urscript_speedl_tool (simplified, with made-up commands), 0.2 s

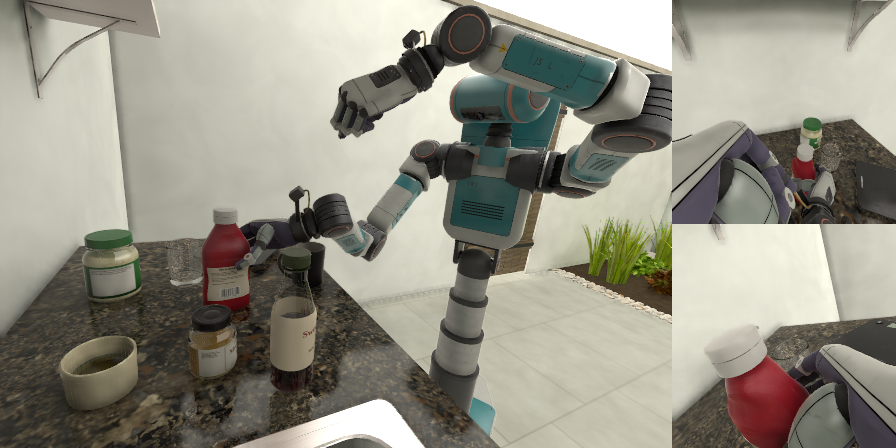R -194 244 598, -66 53 -54, -63 0 77, 87, tips 15 -4 122, 21 98 121, 4 99 123, -13 99 120, -28 98 101. L 15 -6 575, -28 80 53, 88 0 47, 0, tips 22 -45 80, 18 -50 119, 6 -37 88, -9 -31 78, -20 -32 71. Camera 355, 2 26 96, 100 -7 0

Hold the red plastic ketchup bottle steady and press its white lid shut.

right: speedl(in_tool([-0.042, 0.002, -0.102, 0.00, 0.00, 0.00]), a=5)
right: rq_move(14)
right: set_thumb([0.000, 0.000, 0.000])
right: set_index([0.000, 0.000, 0.000])
right: set_middle([0.000, 0.000, 0.000])
right: set_ring([0.000, 0.000, 0.000])
right: set_little([0.000, 0.000, 0.000])
left: speedl(in_tool([0.002, 0.001, 0.002, 0.00, 0.00, 0.00]), a=5)
left: rq_move(254)
left: set_thumb([0.000, 0.000, 0.000])
left: set_index([0.000, 0.000, 0.000])
left: set_middle([0.000, 0.000, 0.000])
left: set_ring([0.000, 0.000, 0.000])
left: set_little([0.000, 0.000, 0.000])
